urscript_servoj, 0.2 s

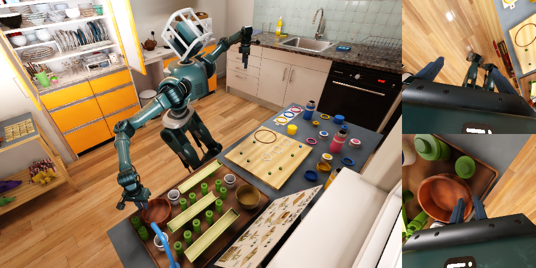R joints 118 131 -114 80 -104 84 -150, 96 -700 67, 7 2 -100, -97 -22 -7, 22. L joints 147 80 -111 119 -63 115 -116, 302 359 388, 1 0 -100, 34 -94 1, 110. Torso joints 367. Base. Camera 596 -1062 896, -34 71 -62, 92 39 -6
servoj([2.0669, 2.2808, -1.9898, 1.3954, -1.8119, 1.4574, -2.6101]) # right
rq_move(204) # right
servoj([2.5728, 1.3952, -1.9460, 2.0829, -1.1016, 2.0069, -2.0316]) # left
rq_move(0) # left
set_torso([0.367])
set_base([0.000, 0.000, 0.0000])

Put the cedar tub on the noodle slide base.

servoj([2.0916, 2.2767, -2.0649, 1.3551, -1.8117, 1.3935, -2.6251]) # right
servoj([2.5726, 1.3965, -1.9459, 2.0832, -1.1021, 2.0072, -2.0322]) # left
set_base([0.000, 0.000, 0.0001])
